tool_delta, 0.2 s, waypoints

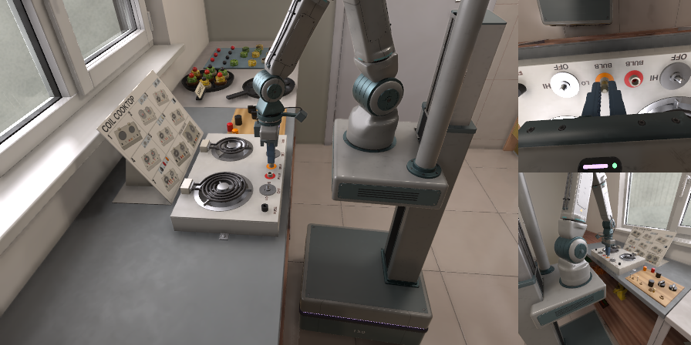R 10 580 838, 0 100 0, -11 0 -99, 11. Base. Camera 668, -3 60 80, 100 4 0

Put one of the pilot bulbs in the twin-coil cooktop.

R500500509500500500498 B500500500
